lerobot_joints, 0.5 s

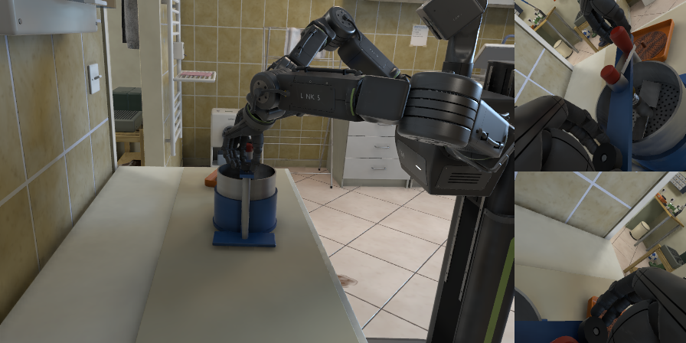R joints 134 10 -128 98 95 -75 115, 537 -58 998, 2 -1 -100, 79 -61 2, 27, tips 13 20 104, 18 60 105, 3 60 105, -11 56 102, -23 58 92. L joints 118 49 -111 100 114 -51 -10, 536 142 997, 0 0 -100, -57 82 0, 26, tips 15 -22 104, 18 -60 105, 3 -60 105, -11 -56 102, -23 -58 92. Torso joints 625. Base. Camera 538 997 1275, -3 -95 -32, -100 1 4
{"right_j1.pos": 133.8, "right_j2.pos": 10.0, "right_j3.pos": -127.5, "right_j4.pos": 98.4, "right_j5.pos": 95.0, "right_j6.pos": -75.4, "right_j7.pos": 114.5, "right_grip.pos": 34, "right_thumb_x.pos": 12.6, "right_thumb_y.pos": 20.4, "right_thumb_z.pos": 104.1, "right_index_x.pos": 18.2, "right_index_y.pos": 60.2, "right_index_z.pos": 105.2, "right_middle_x.pos": 2.8, "right_middle_y.pos": 60.1, "right_middle_z.pos": 105.1, "right_ring_x.pos": -10.9, "right_ring_y.pos": 56.1, "right_ring_z.pos": 102.3, "right_little_x.pos": -23.2, "right_little_y.pos": 57.7, "right_little_z.pos": 91.7, "left_j1.pos": 118.2, "left_j2.pos": 48.8, "left_j3.pos": -111.4, "left_j4.pos": 100.4, "left_j5.pos": 113.7, "left_j6.pos": -50.7, "left_j7.pos": -9.8, "left_grip.pos": 32, "left_thumb_x.pos": 15.5, "left_thumb_y.pos": -21.5, "left_thumb_z.pos": 103.9, "left_index_x.pos": 18.1, "left_index_y.pos": -59.6, "left_index_z.pos": 105.0, "left_middle_x.pos": 3.1, "left_middle_y.pos": -60.5, "left_middle_z.pos": 104.6, "left_ring_x.pos": -10.8, "left_ring_y.pos": -56.0, "left_ring_z.pos": 102.5, "left_little_x.pos": -23.3, "left_little_y.pos": -57.6, "left_little_z.pos": 91.9, "t1.pos": 625.0, "forward.pos": 0.0, "left.pos": 0.0, "turn_left.pos": 0.0}

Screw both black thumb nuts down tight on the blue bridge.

{"right_j1.pos": 128.5, "right_j2.pos": 32.1, "right_j3.pos": -121.9, "right_j4.pos": 106.2, "right_j5.pos": 91.9, "right_j6.pos": -44.3, "right_j7.pos": 45.5, "right_grip.pos": 40, "right_thumb_x.pos": 12.7, "right_thumb_y.pos": 17.0, "right_thumb_z.pos": 104.4, "right_index_x.pos": 18.2, "right_index_y.pos": 62.2, "right_index_z.pos": 105.1, "right_middle_x.pos": 2.8, "right_middle_y.pos": 62.2, "right_middle_z.pos": 105.1, "right_ring_x.pos": -10.9, "right_ring_y.pos": 62.9, "right_ring_z.pos": 102.3, "right_little_x.pos": -23.3, "right_little_y.pos": 64.3, "right_little_z.pos": 91.8, "left_j1.pos": 132.2, "left_j2.pos": 35.2, "left_j3.pos": -125.0, "left_j4.pos": 111.5, "left_j5.pos": 80.4, "left_j6.pos": -65.4, "left_j7.pos": 87.4, "left_grip.pos": 40, "left_thumb_x.pos": 12.9, "left_thumb_y.pos": -17.0, "left_thumb_z.pos": 104.1, "left_index_x.pos": 18.1, "left_index_y.pos": -62.6, "left_index_z.pos": 105.1, "left_middle_x.pos": 3.1, "left_middle_y.pos": -62.4, "left_middle_z.pos": 104.6, "left_ring_x.pos": -10.8, "left_ring_y.pos": -63.8, "left_ring_z.pos": 102.5, "left_little_x.pos": -23.3, "left_little_y.pos": -65.3, "left_little_z.pos": 91.9, "t1.pos": 624.2, "forward.pos": 0.0, "left.pos": 0.0, "turn_left.pos": 0.0}
